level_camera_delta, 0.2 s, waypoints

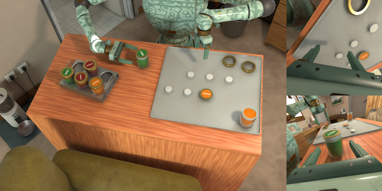R -166 1224 1068, 95 14 -28, -28 -1 -96, 93. L 206 1195 1043, -3 99 -15, 32 -13 -94, 89. Base. Camera 1297, -7 84 55, 100 9 0

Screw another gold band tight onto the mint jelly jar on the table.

R500500500 L553513498506448503500 B500500500
